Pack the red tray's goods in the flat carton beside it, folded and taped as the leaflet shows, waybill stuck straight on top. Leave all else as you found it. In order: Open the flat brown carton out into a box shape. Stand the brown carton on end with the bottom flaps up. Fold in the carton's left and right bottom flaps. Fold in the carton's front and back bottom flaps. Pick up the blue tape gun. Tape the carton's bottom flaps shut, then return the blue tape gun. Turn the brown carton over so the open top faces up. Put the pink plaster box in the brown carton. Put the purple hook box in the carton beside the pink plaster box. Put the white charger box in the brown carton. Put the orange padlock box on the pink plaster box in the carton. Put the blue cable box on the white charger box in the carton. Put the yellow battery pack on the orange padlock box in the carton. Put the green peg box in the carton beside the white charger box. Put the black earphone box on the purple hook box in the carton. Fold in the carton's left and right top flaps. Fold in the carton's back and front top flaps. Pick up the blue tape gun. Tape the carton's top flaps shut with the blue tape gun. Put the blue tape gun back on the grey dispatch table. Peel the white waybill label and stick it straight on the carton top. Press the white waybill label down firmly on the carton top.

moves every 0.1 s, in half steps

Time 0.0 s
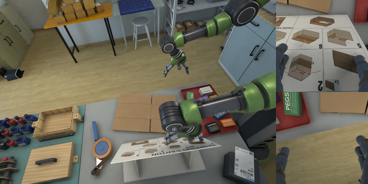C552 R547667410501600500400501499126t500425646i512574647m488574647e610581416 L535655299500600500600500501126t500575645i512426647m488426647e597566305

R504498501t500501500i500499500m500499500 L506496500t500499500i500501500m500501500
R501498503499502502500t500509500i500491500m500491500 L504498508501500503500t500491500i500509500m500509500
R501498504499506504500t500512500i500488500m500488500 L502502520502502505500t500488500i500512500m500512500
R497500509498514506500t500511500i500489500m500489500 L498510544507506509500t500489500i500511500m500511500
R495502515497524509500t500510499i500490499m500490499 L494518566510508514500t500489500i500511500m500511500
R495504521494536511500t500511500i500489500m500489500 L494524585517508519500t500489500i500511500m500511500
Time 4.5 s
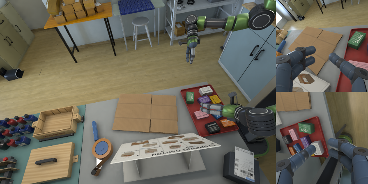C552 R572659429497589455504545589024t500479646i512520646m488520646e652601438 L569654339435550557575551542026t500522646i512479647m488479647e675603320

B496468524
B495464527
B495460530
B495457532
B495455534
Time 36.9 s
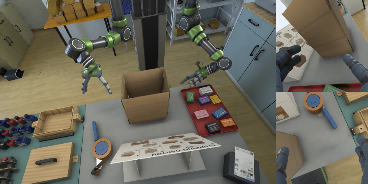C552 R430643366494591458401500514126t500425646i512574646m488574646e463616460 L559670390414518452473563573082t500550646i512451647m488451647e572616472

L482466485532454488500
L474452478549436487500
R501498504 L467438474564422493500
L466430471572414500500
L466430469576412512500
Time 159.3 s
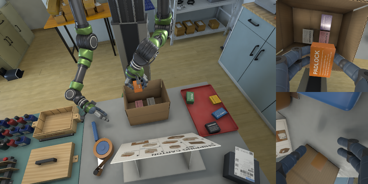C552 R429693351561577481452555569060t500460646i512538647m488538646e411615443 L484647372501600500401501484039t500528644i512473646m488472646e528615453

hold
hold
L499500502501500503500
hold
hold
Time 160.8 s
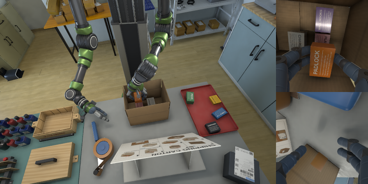C552 R429693351561577481452555569060t500460646i512538647m488538646e411615443 L483677372500600500401500486039t500528644i512473646m488472646e529615456

L501606503
L501588503
L501568503
L501546503
L499528502t500490498i500510498m500509498
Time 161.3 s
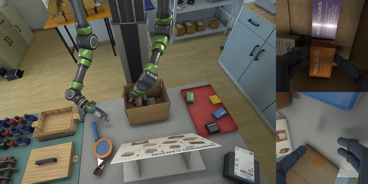C552 R429693351561577481452555569060t500460646i512538647m488538646e411615443 L483693372500600500401500486039t500528644i512473646m488472646e528615453

Lt500496499i500503499m500503499
L499506502t500501500i500499500m500499500
Lt500502500i500498500m500498500
L501500503t500503500i500497500m500497500
Lt500504500i500496500m500496500
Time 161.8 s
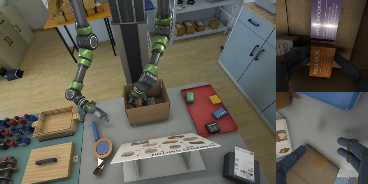C552 R429693351561577481453555569060t500460646i512538647m488538646e411615443 L483695372500600500401500486044t500531645i512470647m488470646e528615453

Lt500505500i500495500m500495500
hold
Lt500503501i500497500
hold
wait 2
L499486502
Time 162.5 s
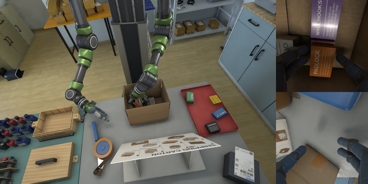C552 R429693351561577481453555569060t500460646i512538647m488538646e411615443 L483695372500600500401500486054t500536646i512465647m488465646e528615453

L501470503
L501442503
L499416502
L500390500
L500374500
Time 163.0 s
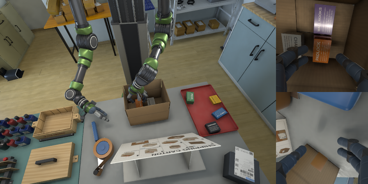C552 R429693351561577481453555569060t500460646i512538647m488538646e411615443 L483680372500600499401500486054t500536646i512465647m488465646e529615455

L501364503
L504360501502498501500
L515366499502494501500
L533376497502486501500t500502500i500498500m500498500
L564402493502472501500
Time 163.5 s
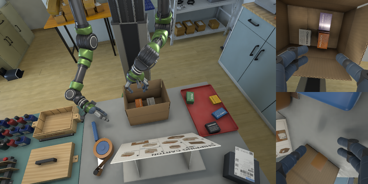C552 R429693351562577481453555569060t500460646i512538647m488538646e411615443 L486653372499600500402499482055t500537646i512465647m488465646e529615456

L593428488503460503500
L618458484503448503500
L631480482503442503500
L638500480503438503500
L643512480501438503500
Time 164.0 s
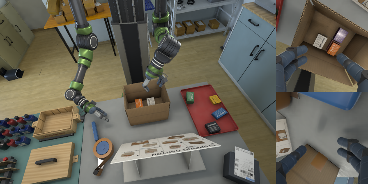C552 R429693351561577481453555569060t500460646i512538647m488538646e411615443 L510646368496600501416497446057t500538646i512464647m488464646e524614459

L643524480501438503500
L643530480501438503500
L640536481503438503500
L640538481502438501500
L640540481502438501500
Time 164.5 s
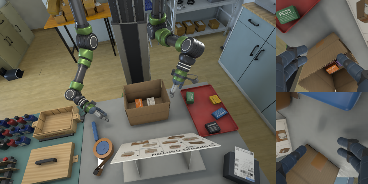C552 R429693351561577481453555569060t500460646i512538647m488538646e411615443 L539652363492600501447496415057t500538646i512464647m488464646e519614456

L641542479502440501500
L638544480501440503500
L638546480501440503500
L636550480501440503500
L636554481503440503500
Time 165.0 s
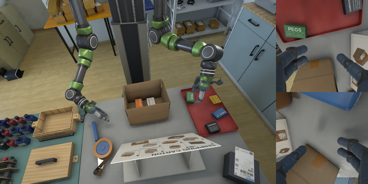C552 R429693351561577481453555569060t500460646i512538647m488538646e411615443 L567661359489599498487497401057t500538646i512464647m488464646e522616446

L634558481504442501500
L631562482502442501500
L627570483502444501500
L620576483502446501500
L612582484502450501500
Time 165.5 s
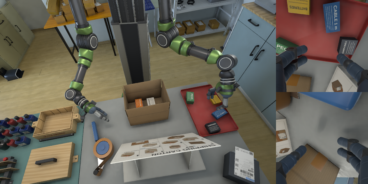C552 R429693351561577481452555569060t500460646i512538647m488538646e411615443 L593675354487599496526499404057t500538646i512464647m488464646e532615435

L600582486502456501500
L578570489500466500500
L555554494500476500500
L528532497
L513516500
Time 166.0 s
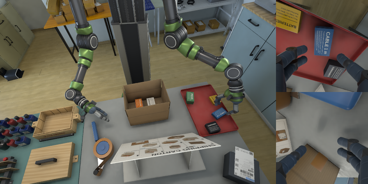C552 R429693351561577481452555569060t500460646i512538647m488538646e411615443 L606687352487599494545501411057t500538646i512464647m488464646e542613427

hold
hold
hold
L499508502
L499520502
L499536502500498500500
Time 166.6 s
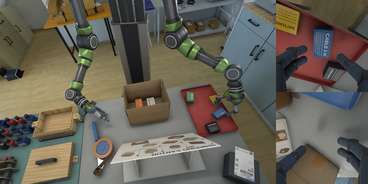C552 R429693351561577481452555569060t500460646i512538647m488538646e411615443 L607689352487599494545500411057t500538646i512464647m488464646e542613427

L499550502
L499556502
L499554502
L499540502
L497526501t500496500i500504500m500504500
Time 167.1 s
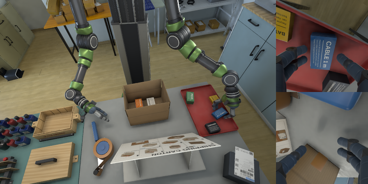C552 R429693351561577481452555569060t500460646i512538647m488538646e411615443 L607700352487599494546501411057t500538646i512464647m488464646e545611424

L499514502t500495500i500505500m500505500
Lt500495500
L499500502t500495500i500505500m500505500
Lt500495500i500505500m500505500
Lt500498500i500501500m500501500
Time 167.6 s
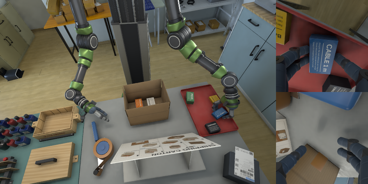C552 R429693351561577481452555569060t500460646i512538647m488538646e411615443 L607701352487599494546500411045t500531646i512470647m488470646e546611424

Lt500491498i500506499m500506499
Lt500483495i500513497m500513497
L497496501t500477492i500518495m500518495
L497486501t500481494i500516496m500516496
L497472503
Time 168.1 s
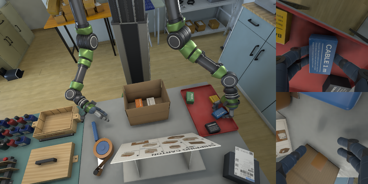C552 R429693351561577481452555569060t500460646i512538647m488538646e411615443 L607701352487599494546500411039t500527644i512471646m488471646e546611424

L488448504500506500500t500485496i500515497m500515497
L477426507501512498500t500486496i500514497m500514497
L456410512500524500500i500513497m500513497
L435400518500534500500t500487497i500512497m500512497
L416400522500544500500t500488497
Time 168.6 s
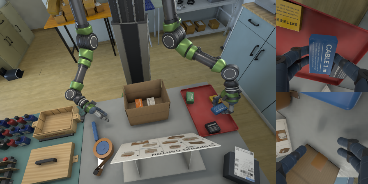C552 R429693351561577481452555569060t500460646i512538647m488538646e411615443 L601687354487599495536500407039t500528645i512472647m488471646e539614430

L402404525500550500500i500511497m500511497
L395410527499556502500t500489497
L388418529499560502500
L384424530499562502500i500510498m500510498
L379430532501564503500t500488497m500510498
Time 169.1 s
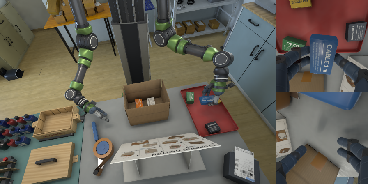C552 R429693351561577481452555569060t500460646i512538647m488538646e411615443 L579669359487599500498500400039t500529645i512472646m488472646e528616439

L377434531501566503500t500487497i500511498m500511498
L374438533501566503500i500511497
L374440533501566503500
L372442532501568503500
L372446532499568502500
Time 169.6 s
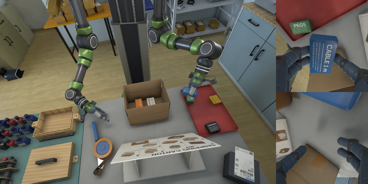C552 R429693351561577481452555569060t500460646i512538647m488538646e411615443 L554656365489599507454501411039t500529645i512472646m488472647e521615448

L370450533499570502500
L369454535501570503500
L367458534501570503500t500488498i500510498m500510498
L365466534501570503500
L365476534501570503500
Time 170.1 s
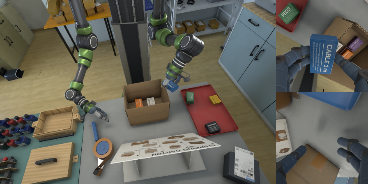C552 R429693351561577481452555569060t500460646i512538647m488538646e411615443 L527647372494599511417501444040t500529645i512472646m488472647e521615455

L372494534501568503500t500489497i500509498m500509498
L381508533501564503500t500490498i500508498
L404518526501552503500t500491498m500508498
L430518520501538503500t500492498i500507498
L458514511m500507498
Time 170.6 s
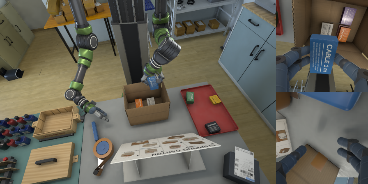C552 R429693351561577481452555569060t500460646i512538647m488538646e411615443 L505647378499599514402502482040t500529645i512472646m488472647e525615457

hold
Lt500491498
L499500504499502502500t500490497i500508498m500508498
Lt500489497m500509498
Li500509498
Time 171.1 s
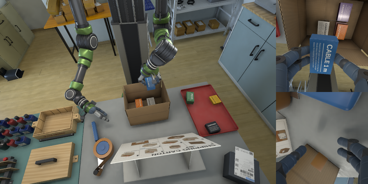C552 R429693351561577481452555569060t500460646i512538647m488538646e411615443 L503648378499599514401500486040t500529645i512472646m488472646e525615457

Lt500488497m500510498
L499508502i500510498
L499524502
L501550503
L501580503
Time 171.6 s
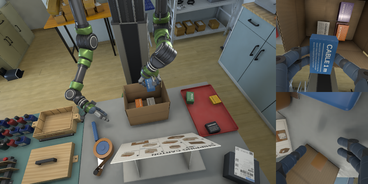C552 R429693351561577481453555569060t500460646i512538647m488538646e411615443 L503654378498599514401500486040t500529645i512472646m488472646e525614457

L501608503
L501624503
L501630503
L501630503
L501618503
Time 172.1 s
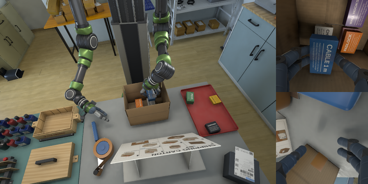C552 R429693351561577481452555569060t500460646i512538647m488538646e411615443 L503679378498599514401500486040t500529645i512472646m488472646e525614459

L501598503
L501572503
L501546503
L501526503t500494499i500505499m500505499
L499512502500498500500t500501500i500501500m500501500
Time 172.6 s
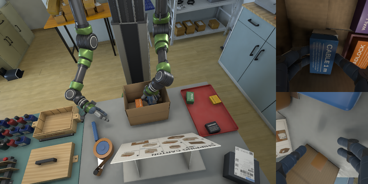C552 R429693351561577481452555569060t500460646i512538647m488538646e411615443 L503692378498599514401500486040t500529645i512472646m488472646e525615457

Lt500502500i500498500m500498500
Lt500502500i500497500m500497500
Lt500503500i500496500m500496500
Lt500505500i500495500m500495500
hold
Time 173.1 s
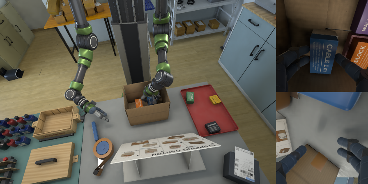C552 R429693351561577481453555569060t500460646i512538647m488538646e411615443 L503692378498599514401500485050t500534645i512467646m488467647e525615456

Li500497500m500497500
Li500498500m500498500
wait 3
L501490503
L501478503
L501456503
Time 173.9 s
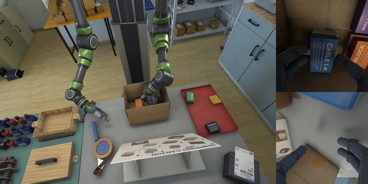C552 R429693351561577481453555569060t500460646i512538647m488538646e411615443 L503691378498599514401500485054t500536645i512465646m488465646e525615457

L499436502
L500412500
L500396500
L501384503
L501380503
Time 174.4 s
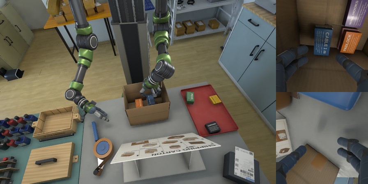C552 R429693351561577481453555569060t500460646i512538647m488538646e411615443 L503673378498599514401500485054t500536645i512465646m488465646e525614459

L501384503
L499392502
L499414502
L499438502
L501464503
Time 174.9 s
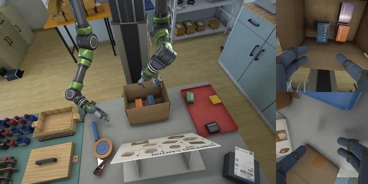C552 R429693351561577481453555569060t500460646i512538647m488538646e411615443 L503653378498599514401500485054t500536645i512465646m488465646e525614458

L501482503
hold
hold
hold
L512492502500494500500t500504500i500496500m500496500
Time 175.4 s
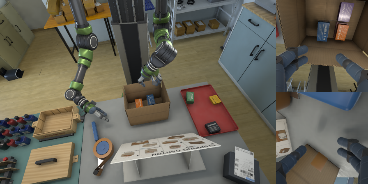C552 R429693351561577481452555569060t500460646i512538647m488538646e411615443 L503651378498599514401500485054t500536645i512465646m488465646e525614457

L531484502500486500500t500510500i500491500m500491500
L561476502500474500500t500509500i500491500m500491500
L586472502500462500500
L609480502498452499500
L626490503498444499500
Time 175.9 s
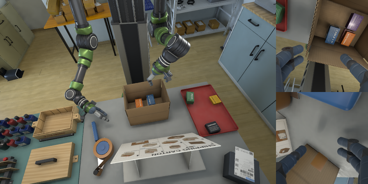C552 R429693351561577481453555569060t500460646i512538647m488538646e411615443 L518647378494599513407499463072t500545645i512456646m488456646e522614459

L634506504501442498500
L637518503501440498500
L637528503501440498500
L635534502501440498500
L635538502501440498500
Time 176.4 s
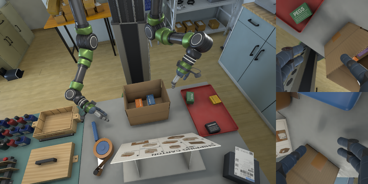C552 R429693351561577481453555569060t500460646i512538647m488538646e411615443 L545651378489599510431499428073t500545645i512456646m488456646e516614456

L635542502501442496500
L632546504499442496500
L632548504499442496500
L630552503499442497500
L628554502501444498500
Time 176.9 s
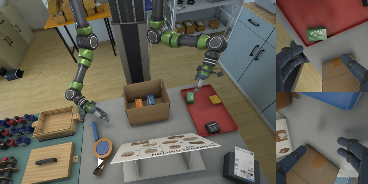C552 R429693351561577481453555569060t500460646i512538647m488538646e411615443 L572661378486599505466499406073t500545645i512456646m488456646e519615447

L626560503501444498500
L622564502501446498500
L618572503499448496500
L613578503499450496500
L602584504501454496500
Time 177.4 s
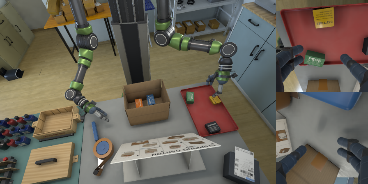C552 R429693351561577481452555569060t500460646i512538647m488538646e411615443 L596675378485599500503500400073t500545645i512456646m488456646e529616440

L589584501501460498500
L567570502501468498500
L548554502499478497500
L527532501
hold
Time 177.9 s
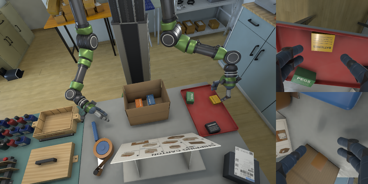C552 R429693351561577481452555569060t500460646i512538647m488538646e411615443 L608687378486599497521500402073t500545645i512456646m488456646e537615436

hold
hold
hold
L499508502
L499520502
L497536501
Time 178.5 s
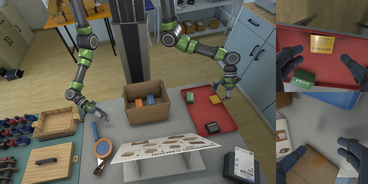C552 R429693351561577481452555569060t500460646i512538647m488538646e411615443 L609689378486599497521500402073t500545645i512456646m488456646e538614436

L497550501
L499556502
L499554502500498500500
L499542502
L499528502t500496500i500504500m500504500
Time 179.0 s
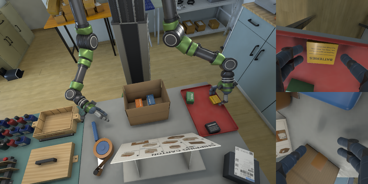C552 R429693351561577481452555569060t500460646i512538647m488538646e411615443 L609700378486599497522500402073t500545645i512456646m488456646e541614434

Lt500495500i500505500m500505500
Lt500495500i500505500m500505500
Lt500495500i500505500m500505500
Lt500495500i500505500m500505500
Lt500495500i500505500m500505500
